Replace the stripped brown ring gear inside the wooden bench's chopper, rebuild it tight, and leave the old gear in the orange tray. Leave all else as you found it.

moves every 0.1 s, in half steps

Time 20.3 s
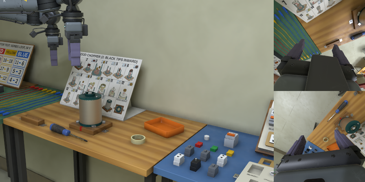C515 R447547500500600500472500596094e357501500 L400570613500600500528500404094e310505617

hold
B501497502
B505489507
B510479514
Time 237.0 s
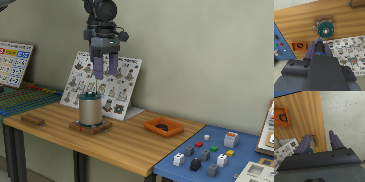C515 R473560502500600500443500417062e475469432 L458556554499600499434501575030e402465597

L498500499500384500500e499500502
L500498500500384500500e499500502
L500500500500384500500e499500502
L502500501500384500500e501502503
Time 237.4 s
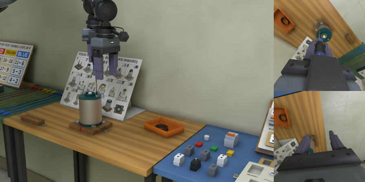C515 R473560502500600500444500417062e475470432 L458556554501600499400501495030e401465597

L502500501500382500500e500498500
L500500500499382502500e499494497
L500500500499388502500e499498497
L500506500500408500500
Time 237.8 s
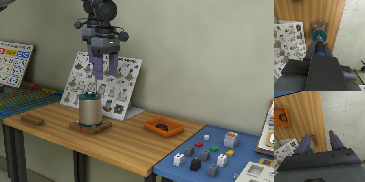C515 R473560502500600500443500417062e475469432 L458556554501600499441500420030e401465597

L500512500500440500500
L500510500500512500500
L501504498500582500500
L498504499500612500500
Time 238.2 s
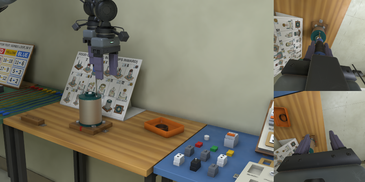C515 R473560502500600500444500417062e475469432 L458557554500600499437500422030e402466597

L498504499499618497500
L498504499499620497500
L499504497500620500500e495466478
L499504497500618500500
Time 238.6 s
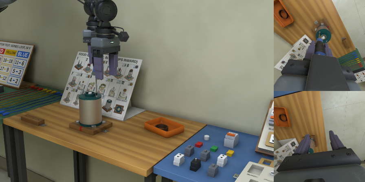C515 R473560502500600500444500417062e475469432 L458558554500600498400500501030e400460594

L498504499501618498500
L498504499501618498500e494468472
L498504499500618500500
L498504499500618500500
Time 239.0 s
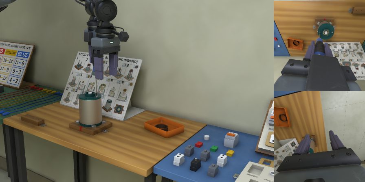C515 R473560502500600500443500417062e475469432 L458558554499600499438500579030e399453588

L498504499500618500500e494472465
L498504499500618500500
L498504499501618498500e497488482
L498504499501618498500e502502501
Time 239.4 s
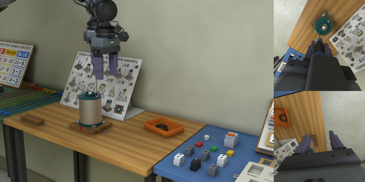C515 R473560502500600500444500417062e475469432 L458558554499600500523500597030e398448582

L499504502500616500500e503506507
L499504502500616500500e501504503
L499504502500618500500e500502500
L500504500500618500500e502502501
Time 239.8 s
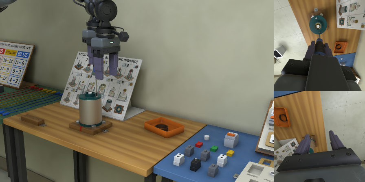C515 R473560502500600500443500417062e475470432 L458558554499600501590500543030e398448583

L500504500500618500500e501500498
L500504500500618500500e499500497
L500504500500610500500
L500504500500568500500
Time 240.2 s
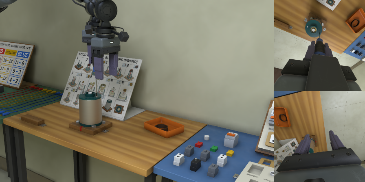C515 R473560502500600500443500417062e475470432 L458558554500600501591501458030e398447581

hold
hold
hold
L498496499501478498500e504514524
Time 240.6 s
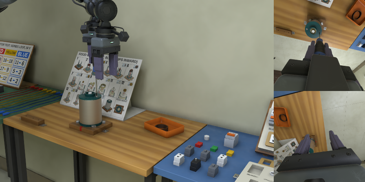C515 R473560502500600500443500417062e475470432 L458558554500600501586501449030e397447581

L498490499501450498500
L502490501500420500500
L502496501499396502500
L500500500500386500500
